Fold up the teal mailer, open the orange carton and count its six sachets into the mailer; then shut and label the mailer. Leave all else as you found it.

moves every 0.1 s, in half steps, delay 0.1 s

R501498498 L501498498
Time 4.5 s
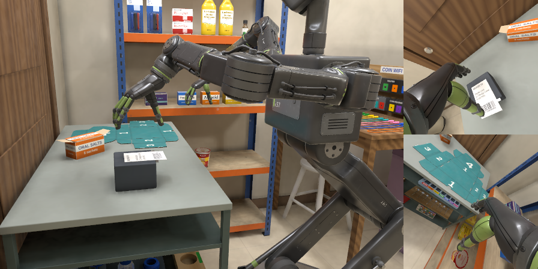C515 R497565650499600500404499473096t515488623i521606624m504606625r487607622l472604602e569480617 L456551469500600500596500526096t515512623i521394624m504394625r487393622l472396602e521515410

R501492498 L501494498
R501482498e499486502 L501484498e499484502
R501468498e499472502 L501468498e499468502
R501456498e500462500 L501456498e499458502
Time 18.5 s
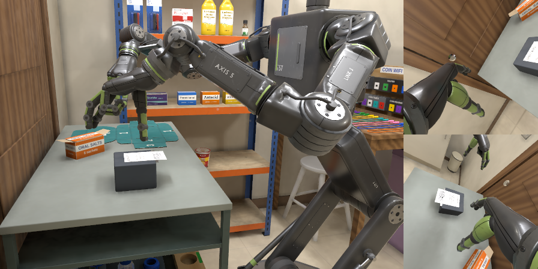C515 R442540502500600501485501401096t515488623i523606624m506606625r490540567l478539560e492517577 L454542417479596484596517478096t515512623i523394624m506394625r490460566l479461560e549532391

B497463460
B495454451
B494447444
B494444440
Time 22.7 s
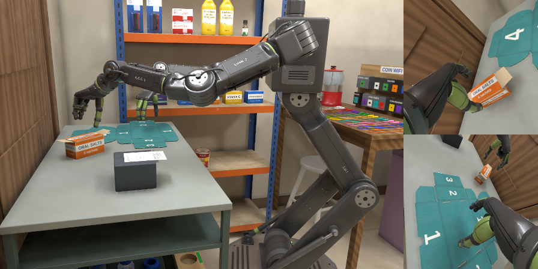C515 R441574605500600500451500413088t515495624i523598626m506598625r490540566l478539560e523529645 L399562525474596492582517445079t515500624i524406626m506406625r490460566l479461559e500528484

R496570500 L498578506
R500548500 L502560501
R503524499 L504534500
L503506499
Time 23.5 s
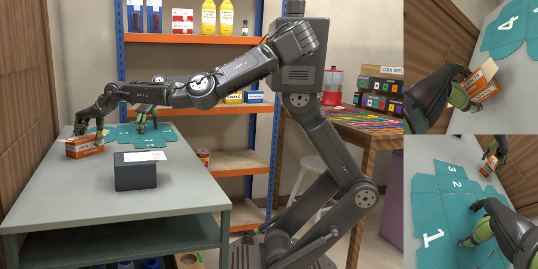C515 R440589605500600500449500414088t515495624i523598626m506598625r490540566l478539560e523534640 L398579526474596492582517445079t515500624i524407626m506406625r490460566l479461559e501532490

R503508499m500501500 Lt500494500i500504500m500505500
Lt500494500i500504500m500505500
L503498499t500495500i500504500m500505500
Rm500502501 Lt500495500i500504500m500505500
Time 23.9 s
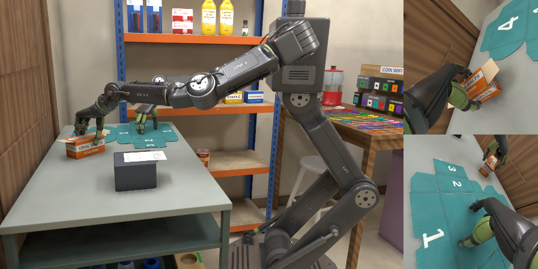C515 R439590605499600499449499414088t515495624i523598626m506598625r490540566l478539560e523534640 L398579526474596492582517445065t515492624i524412626m506413625r490460566l479461559e501532490

Lt500495500i500504500m500505500
Lt500495500i500504500m500501500
Rm500503501 Lt500501500i500504500
Lt499500500i500499500
Lt500494500i500502500m500504499r500500499
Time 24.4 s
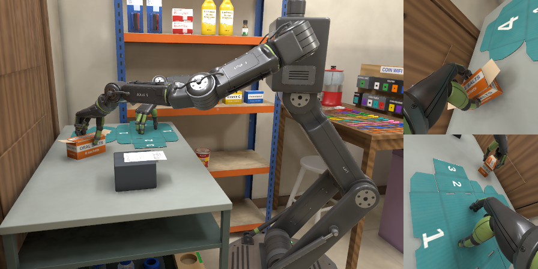C515 R439590605499600499449498414088t515495624i523598626m507597625r490540566l478539560e523534640 L398579526474596492582517445058t515489624i524417626m506416625r490460566l479460559e501532490

Lt500487499i499504500m500506499r500500497l500500498
Rt499500500m499504501 Lt501484499i499507500m500508499
Lr500500497l501500497
Li500508499m500509498r500500497
L501494498t501486498l501499498
Rm499505501 L506478487500498500500m500508499r500500497l500500498
R503508499 L509462470500496500500t501485498l500500498
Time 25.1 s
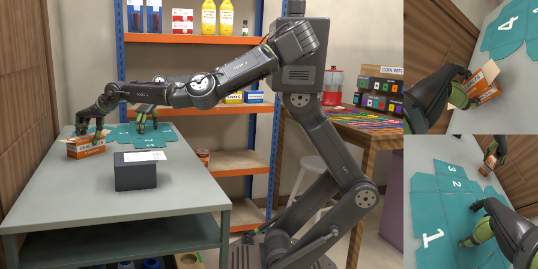C515 R439590605499600499449498414088t515495624i523598626m506597625r490540566l478539560e523534640 L399578526475596492582517445055t515488624i524418625m506418625r490460561l479460555e501532488

L517466444500490500500r500499497l500500498
R506510494 L525478424500486500500
R512510474504504498500m499505501 L529488407500484500500i499506500r500499498l500499498
R520510454504506498500t501500500e506508502 L530492401500482500500
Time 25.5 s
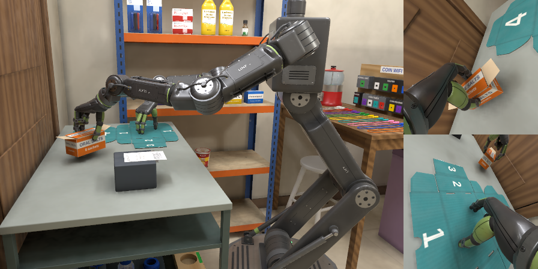C515 R440590604498600499449498414088t514495624i523598626m505597626r490540566l478539560e524535640 L403572512475596490586517452056t516488624i524418625m506417625r490459558l479460553e506535474

R526510445502508497500m501506500 L531494399500482500500r500499498l500499498
R529510443502508497500 L532494397500482500500e534500432
R531510444502510497500m502504500 L530496398500482500500
R533508445503512495500m503502500 L529498400500482500500r499498499
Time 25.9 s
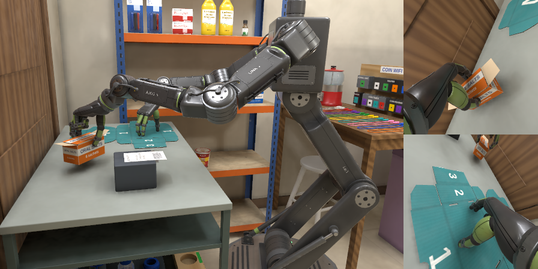C515 R444590593498600499443498418090t515494624i523598626m504601625r490540566l478539560e526538642 L410571490476596487592518464056t516488624i523418626m506417625r490458556l478459551e515536459

R535508446503514495500 L529500400500480500500
R535508446502514497500m503500501 L529502400500480500500
R533508448499516497500m503499501 L528504401498482499500
R535508449500516496500m503498501 L524506406498482499500
